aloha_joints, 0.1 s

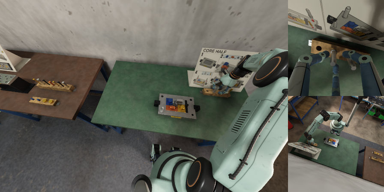R joints 27 46 73 5 54 74, 533 -286 888, 1 0 -100, -25 -97 0, 40, tips 0 -28 147, 24 14 146, -24 14 147. Torso joints 274. Base. Camera 38 220 1506, 49 7 -87, 15 -99 0
[0.480, 0.808, 1.268, 0.083, 0.934, 1.296, 0.28, 0.000, -0.028, 0.147, 0.024, 0.014, 0.146, -0.024, 0.014, 0.147, 0.274, 0.000, 0.000, 0.000]

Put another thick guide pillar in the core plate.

[0.481, 0.804, 1.276, 0.083, 0.929, 1.301, 0.28, 0.000, -0.028, 0.147, 0.024, 0.014, 0.146, -0.025, 0.014, 0.147, 0.274, 0.000, 0.000, 0.000]
